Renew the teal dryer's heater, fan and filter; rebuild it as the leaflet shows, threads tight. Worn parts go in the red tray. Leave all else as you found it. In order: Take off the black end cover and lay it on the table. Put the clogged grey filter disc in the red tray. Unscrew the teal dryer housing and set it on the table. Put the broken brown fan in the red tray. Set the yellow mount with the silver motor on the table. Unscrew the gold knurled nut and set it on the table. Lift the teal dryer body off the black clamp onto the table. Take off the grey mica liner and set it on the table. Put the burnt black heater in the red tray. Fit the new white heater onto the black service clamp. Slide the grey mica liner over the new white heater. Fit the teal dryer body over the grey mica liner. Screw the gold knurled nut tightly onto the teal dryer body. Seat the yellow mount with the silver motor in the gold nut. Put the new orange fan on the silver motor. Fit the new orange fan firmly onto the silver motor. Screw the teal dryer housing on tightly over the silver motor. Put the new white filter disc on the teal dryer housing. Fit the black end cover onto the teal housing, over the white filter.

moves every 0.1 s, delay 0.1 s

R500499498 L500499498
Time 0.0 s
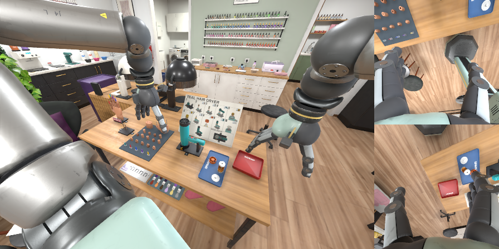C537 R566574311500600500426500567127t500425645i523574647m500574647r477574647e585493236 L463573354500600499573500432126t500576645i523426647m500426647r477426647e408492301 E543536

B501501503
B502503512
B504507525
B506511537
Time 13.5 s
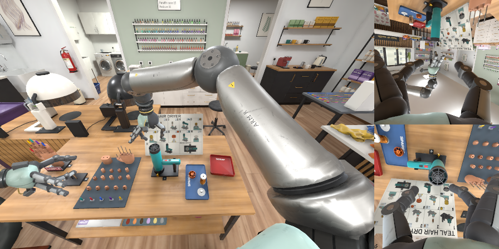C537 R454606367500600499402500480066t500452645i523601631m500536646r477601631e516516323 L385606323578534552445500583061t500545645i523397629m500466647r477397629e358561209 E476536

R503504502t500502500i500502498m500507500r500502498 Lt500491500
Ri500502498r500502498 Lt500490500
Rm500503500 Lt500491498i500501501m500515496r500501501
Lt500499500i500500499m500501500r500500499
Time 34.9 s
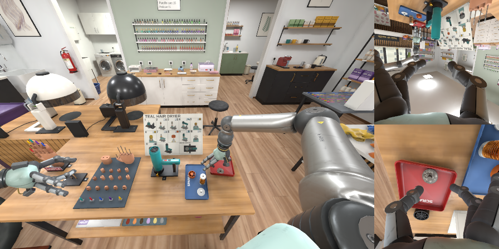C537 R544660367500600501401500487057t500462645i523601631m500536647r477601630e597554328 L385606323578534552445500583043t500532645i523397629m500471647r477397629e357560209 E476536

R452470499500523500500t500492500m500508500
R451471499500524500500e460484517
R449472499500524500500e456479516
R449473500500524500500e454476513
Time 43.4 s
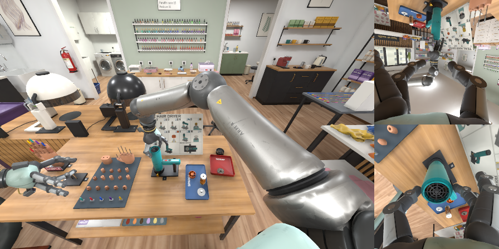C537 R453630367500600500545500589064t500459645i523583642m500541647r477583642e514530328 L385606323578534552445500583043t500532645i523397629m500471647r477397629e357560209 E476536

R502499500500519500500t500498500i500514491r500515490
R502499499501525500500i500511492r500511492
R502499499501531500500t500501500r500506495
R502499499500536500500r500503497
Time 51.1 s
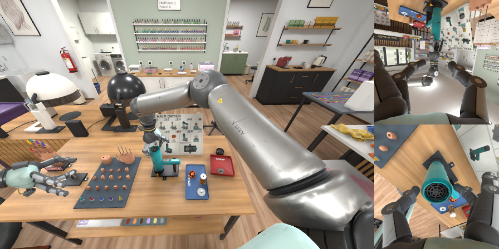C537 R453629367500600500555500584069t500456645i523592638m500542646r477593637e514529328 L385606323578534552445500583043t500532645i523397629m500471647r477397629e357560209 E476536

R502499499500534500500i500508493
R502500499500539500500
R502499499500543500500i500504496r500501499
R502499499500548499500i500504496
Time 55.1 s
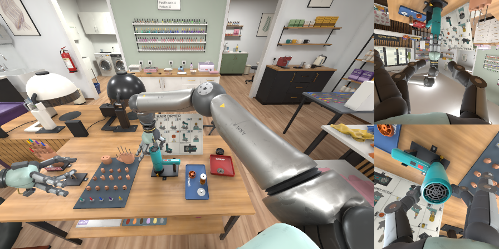C537 R452629367500600500418500443052t500464644i523588641m500533646r477589640e516537331 L385606322578534552445500583043t500532645i523397629m500471647r477397629e357560208 E476536

R501499498500469500500t500541484m500445470r500499500
R501498498500464501500r500498501
R502498498500458501500t500540484i500502499m500446471r500496502
R502498498500453500500r500495503
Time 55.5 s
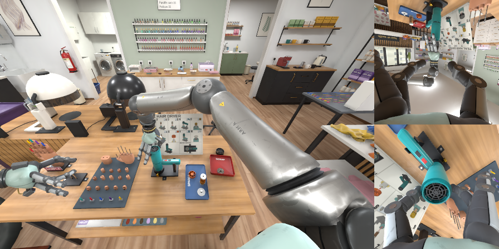C537 R452629367500600500451500413052t500464644i523586642m500533646r477588640e515534330 L385606322578534552445500583043t500532645i523397629m500471647r477397629e357560208 E476536

R501498498500450500500e493499497
R501498498499450500500r500496502e496504499
R502498498499449500500
R502498498500448500500e496500498
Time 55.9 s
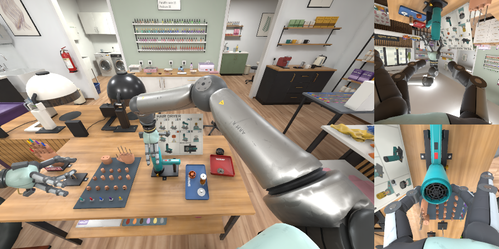C537 R453629367500600500521500402052t500464644i523588641m500533646r477583643e515532330 L385606322578534552445500583043t500532645i523397629m500471647r477397629e357560208 E476536

R502498498500449500500r500498501e497504500
R502498498499449500500e497505500
R502498498499449500500
R502498498499449500500e496502498
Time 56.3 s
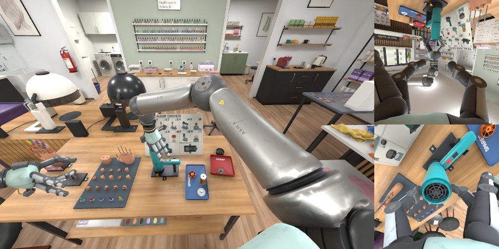C537 R453629367500600500583500444052t500464644i523588641m500533646r477581644e515532329 L385606322578534552445500583043t500532645i523397629m500471647r477397629e358560208 E476536

R502498498499449500500e497506500
R502498498499449500500
R502498498500449500500e495500498
R502498498500449500500e496503499
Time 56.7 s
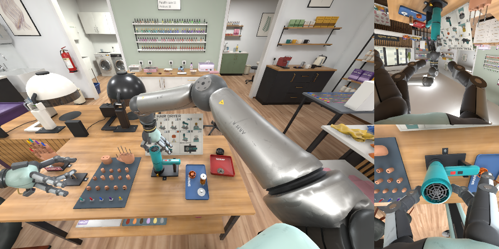C537 R453629367500600500599500517052t500464644i523588641m500533646r477580644e515531329 L385606322578534552445500583043t500532645i523397629m500471647r477397629e357560208 E476536

R502498499499449500500
R502498499499449500500
R502498499500460500500t500539485r500499500
R502499499500481500500
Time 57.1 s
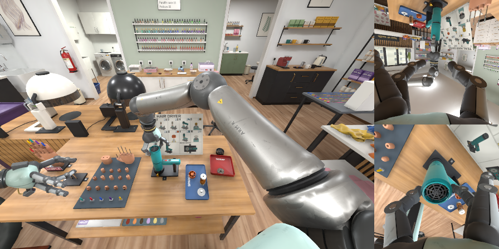C537 R453629367500600500567500574052t500464644i523588641m500533646r477580644e514529328 L385606322578534552445500583043t500532645i523397629m500471647r477397629e357560208 E476536

R502500500500495501500
R502500500r500498501
hold
R502493499
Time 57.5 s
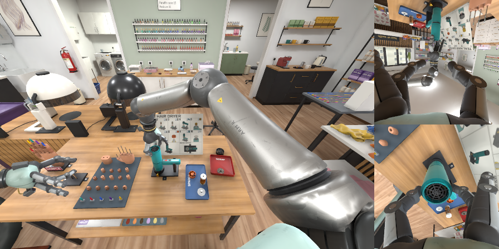C537 R453629367500600500544500590052t500464644i523588641m500533646r477579645e514528328 L385606323578534552445500583043t500532645i523397629m500471647r477397629e357560209 E476536

R501483499
R501474499
R501468499
R502466499
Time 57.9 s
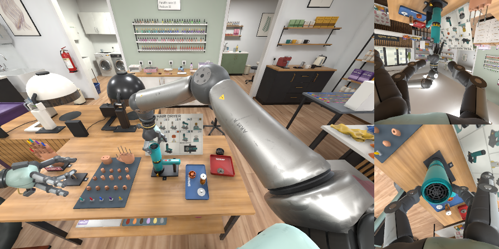C537 R453624367500600500545500589052t500464644i523588641m500533646r477577645e515524326 L385606322578534552445500583043t500532645i523397629m500471647r477397629e357560208 E476536

R502465499
R504469496500503500500
R509475489500509500500
R518484478499519500500
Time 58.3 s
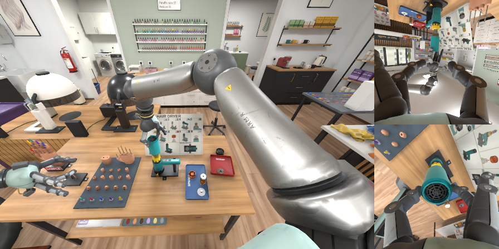C537 R453609366500600501546500589052t500464644i523588641m500533646r477577645e516516323 L385606323578534552445500583043t500532645i523397629m500471647r477397629e357560209 E476536

R527493467499530499500
R532502461500535499500
R533510458500537500500
R532518458500537500500
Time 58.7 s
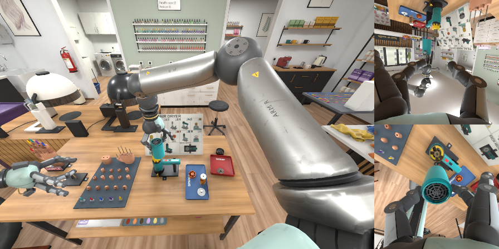C537 R463605354500600500577500564052t500464644i523588641m500533646r477577645e531512327 L385606323578534552445500583043t500532645i523397629m500471647r477397629e357560209 E476536

R530526460500535500500
R527533464500532500500
R524538469500527500500
R521543474499523500500
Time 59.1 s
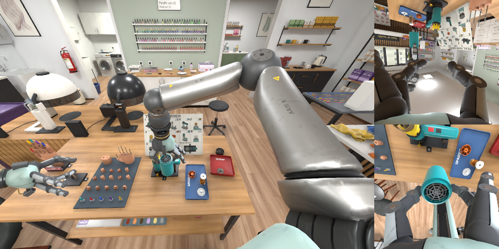C537 R474615339500600501597500523052t500464644i523588641m500533646r477577645e546519333 L385606323578534552445500583043t500532645i523397629m500471647r477397629e357560209 E476536

R517548479499518500500
R513550484500514499500
R509551488500510499500
R506548492500506500500
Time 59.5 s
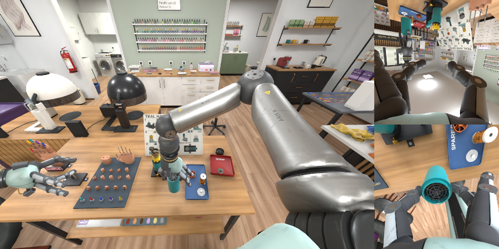C537 R482637328500600500599500489052t500464644i523588641m500533646r477577646e548533338 L385606323578534552445500583043t500532645i523397629m500471647r477397629e357560209 E476536

R504538496
R503529498500501501500e494517502
R503521499
R502511499
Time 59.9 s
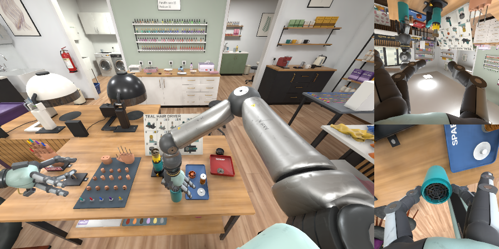C537 R484655326500600499598500483052t500464644i523588641m500533646r477577646e545544340 L385606323578534552445500583043t500532645i523397629m500471647r477397629e357560209 E476536

R501504499
hold
hold
R501499500
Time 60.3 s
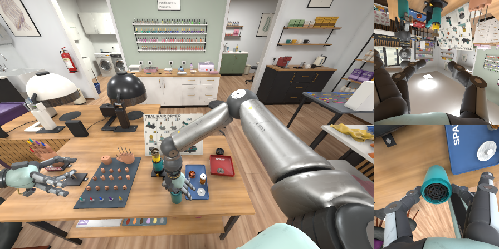C537 R484658326500600500598500483052t500464644i523588641m500533646r477577646e544546340 L385606323578534552445500583043t500532645i523397629m500471647r477397629e357560209 E476536

Rt500521495m500469490
R502499499t500499500m500499500
R502500498500499500500m500500501
Rt500499500m500499500
Rm500499500
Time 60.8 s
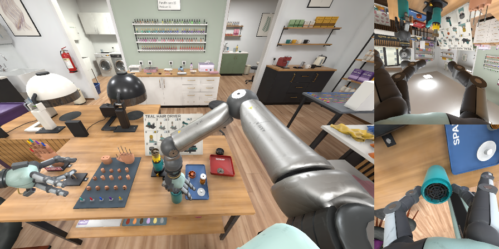C537 R484658326500600500599500483056t500462644i523588641m500536647r477577646e545546340 L385606323578534552445500583043t500532645i523397629m500471647r477397629e357560209 E476536

Rt500499500m500500499
Rt500496500m500504500r500502499
Rt500493500i500507495m500507500r500513493
R501495500i500509493r500514492 L507502503
R501487500t500497500i500506495m500503500r500514492 L517508510
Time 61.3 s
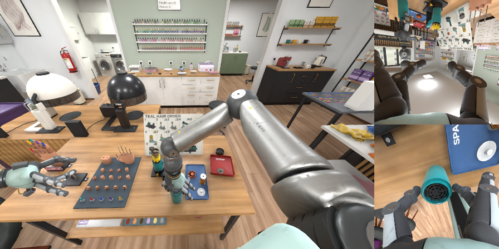C537 R484658326500600500599500483065t500458644i523591639m500540647r477584642e544546340 L385606323578534552445500583043t500532645i523397629m500471647r477397629e357560209 E476536

R501477500i500504497r500513491 L527514516
R500470501t500500501i500505496r500511491 L533517520
R497466506500499500500i500511491r500508494 L535518521
R490462514500497500500i500508493 L535519521
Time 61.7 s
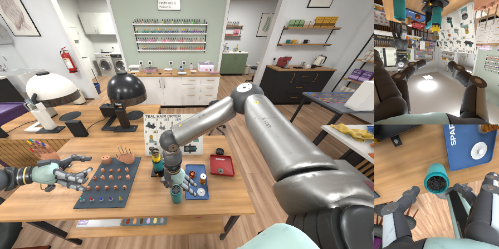C537 R484648326500600500599500484069t500456645i523595636m500542647r477599632e546541340 L396613330579534552445500584043t500532645i523397629m500471647r477397629e358564214 E476536

R483461523500495500500i500507494 L534518521499499501500
R477464529500494500500i500503497r500501499 L534518521
R475468533500493500500i500501499e480481493 L534518521
R474472535500493500500e475483492 L534519521
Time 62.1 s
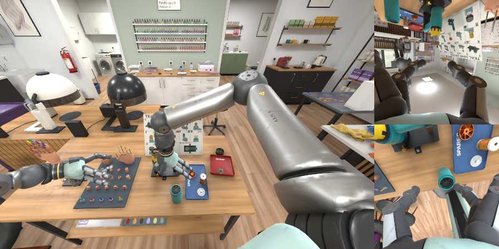C537 R477634335500600500599500490069t500456645i523602629m500542647r477602630e544532338 L409620338578535552445500583043t500532645i523397629m500471647r477397629e360569223 E476536

R473475537500492500500 L534519521
R472479538500492500500 L534519520
R471483539501492500500 L535518521
R472488538501492500500 L534518521
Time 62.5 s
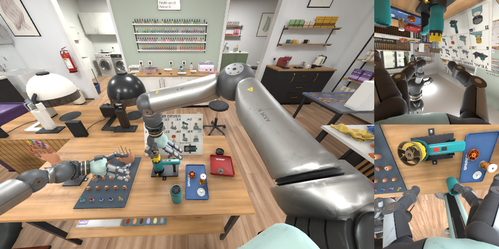C537 R463622353501600499600499503069t500456645i523602629m500542647r477603629e532526334 L425630349578535552445501583043t500532645i523397629m500471647r477397629e364576234 E476536

R476496533501493501500 L533517519
R483506524501495501500 L527515516
R491509514501497500500 L519509511
L509502504
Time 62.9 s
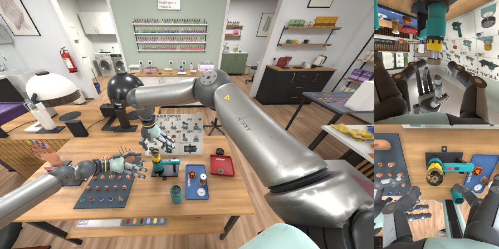C537 R453622366501600499599500513069t500456645i523602629m500542647r477603629e517529329 L438637357578535552445501583043t500532645i523397629m500471647r477397629e371582244 E476536

R501500500
hold
L501499499
R502503499 L504501501
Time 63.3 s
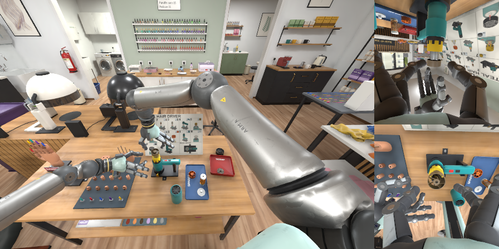C537 R452623367501600500599499513069t500456645i523602629m500542647r477603629e515530329 L439637358578535552444500583043t500532645i523397629m500471647r477397629e372583246 E476536

R502508499 L510503503
R502512499 L514503505
R502513499 L516503505
R502513499 L516503505
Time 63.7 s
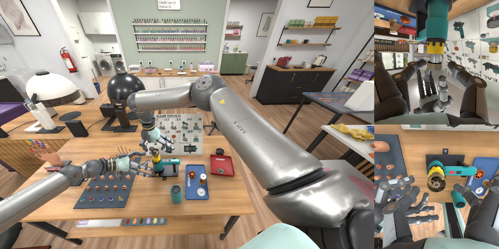C537 R452627367501600500599499513069t500456645i523602629m500542647r477603629e515532329 L443639359578535552444500583043t500532645i523397629m500471647r477397629e374584248 E476536

R502512498 L516503505
R502508499 L515502506
R502503499 L514500507
L513499508
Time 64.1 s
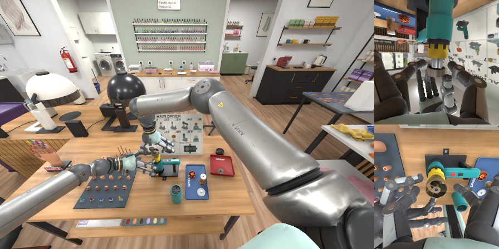C537 R453631367501600500599499513069t500456645i523602629m500542647r477603629e515535330 L449640362578535552444500583043t500532645i523397629m500471647r477397629e377586251 E476536

L514499508
L510499505
hold
hold
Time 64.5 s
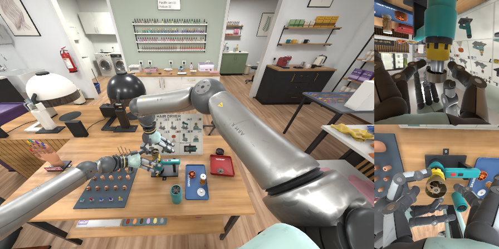C537 R453632366501600500599499513069t500456645i523602629m500542647r477603629e514535330 L453640365578535552444500583043t500532645i523397629m500471647r477397629e379587255 E476536

L501499499
hold
Rt500503500m500496500 Lt500497500m500504499
Rt500507500m500493500 Lt500493500m500508499
Rt500510500m500490500 Lt500490500m500511500
Rt500511500m500489500 Lt500489500m500511500
